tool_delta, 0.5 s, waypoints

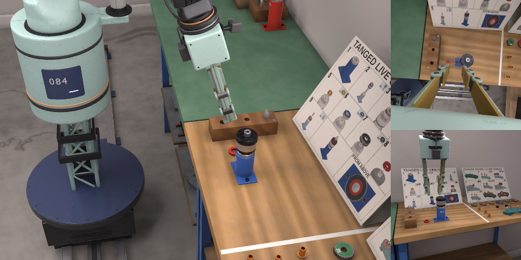R 78 752 1007, 28 96 2, 14 -2 -99, 41. Camera 940, 0 63 77, 100 0 0

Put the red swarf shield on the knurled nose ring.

R477471531505526494500
